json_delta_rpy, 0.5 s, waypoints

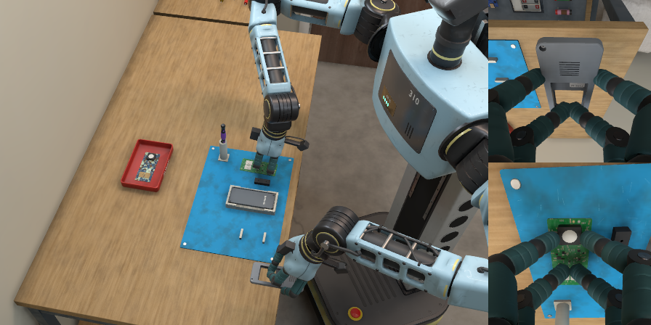R 385 -130 20, 12 -8 -99, 51 86 0, 17, tips 18 -16 131, 19 17 131, -19 8 131, -19 -7 131. L 478 222 114, 35 -19 -91, 48 87 0, 41, tips 19 28 130, 19 -29 131, -19 -4 130, -19 5 130. Base. Camera 707 680 1135, -19 -59 -79, -95 31 0

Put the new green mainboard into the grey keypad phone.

{"right": {"position": {"x": -0.1, "y": 0.2, "z": -0.1}, "grip": 0.00, "thumb": {"thumb_x": 0.0, "thumb_y": 10.2, "thumb_z": -3.5}, "index": {"index_x": 0.0, "index_y": -15.8, "index_z": -5.7}, "middle": {"middle_x": 0.0, "middle_y": -14.7, "middle_z": -6.9}, "ring": {"ring_x": 0.0, "ring_y": 14.7, "ring_z": -6.9}}, "left": {"position": {"x": 0.2, "y": 0.2, "z": 0.0}, "grip": 0.23, "thumb": {"thumb_x": 0.0, "thumb_y": -24.6, "thumb_z": -7.6}, "index": {"index_x": -1.0, "index_y": 41.0, "index_z": -21.0}, "middle": {"middle_x": 0.0, "middle_y": 32.8, "middle_z": -25.9}, "ring": {"ring_x": 0.0, "ring_y": -33.8, "ring_z": -25.8}}}
